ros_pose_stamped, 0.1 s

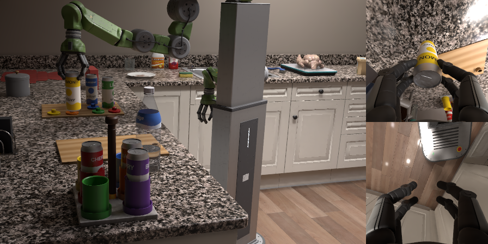R 246 -199 809, 0 0 -100, 12 99 0, 40, tips 18 -28 147, 18 28 146, -18 28 146, -18 -28 146. L 200 698 1148, -12 14 -98, -75 -66 0, 36, tips 19 26 145, 18 -27 146, -18 -28 146, -18 29 146. Base. Camera -1371 1714 1471, 66 -70 -26, -72 -69 3
right_pose: {position: {x: 0.2460, y: -0.1993, z: 0.8089}, orientation: {x: 0.061, y: 0.998, z: -0.002, w: 0.002}}
right_gripper: {position: 0.0397}
right_thumb: {thumb_x: 0.0184, thumb_y: -0.0276, thumb_z: 0.1466}
right_index: {index_x: 0.0184, index_y: 0.0281, index_z: 0.1462}
right_middle: {middle_x: -0.0184, middle_y: 0.0281, middle_z: 0.1462}
right_ring: {ring_x: -0.0184, ring_y: -0.0281, ring_z: 0.1462}
left_pose: {position: {x: 0.1998, y: 0.6977, z: 1.1479}, orientation: {x: -0.908, y: 0.409, z: 0.084, w: 0.039}}
left_gripper: {position: 0.0363}
left_thumb: {thumb_x: 0.0193, thumb_y: 0.0256, thumb_z: 0.1454}
left_index: {index_x: 0.0184, index_y: -0.0267, index_z: 0.1458}
left_middle: {middle_x: -0.0184, middle_y: -0.0282, middle_z: 0.1459}
left_ring: {ring_x: -0.0184, ring_y: 0.0293, ring_z: 0.1461}
base: {forward: 0.0000, left: 0.0000, turn_left: 0.000}

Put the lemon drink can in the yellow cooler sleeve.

right_pose: {position: {x: 0.2460, y: -0.1996, z: 0.8089}, orientation: {x: 0.061, y: 0.998, z: -0.002, w: 0.002}}
right_gripper: {position: 0.0402}
right_thumb: {thumb_x: 0.0184, thumb_y: -0.0278, thumb_z: 0.1467}
right_index: {index_x: 0.0184, index_y: 0.0284, index_z: 0.1463}
right_middle: {middle_x: -0.0184, middle_y: 0.0284, middle_z: 0.1463}
right_ring: {ring_x: -0.0184, ring_y: -0.0284, ring_z: 0.1463}
left_pose: {position: {x: 0.1402, y: 0.7221, z: 1.1570}, orientation: {x: -0.940, y: 0.325, z: 0.097, w: 0.031}}
left_gripper: {position: 0.0215}
left_thumb: {thumb_x: 0.0187, thumb_y: 0.0093, thumb_z: 0.1398}
left_index: {index_x: 0.0194, index_y: -0.0007, index_z: 0.1368}
left_middle: {middle_x: -0.0174, middle_y: -0.0002, middle_z: 0.1359}
left_ring: {ring_x: -0.0174, ring_y: -0.0007, ring_z: 0.1351}
base: {forward: -0.0001, left: 0.0001, turn_left: 0.000}
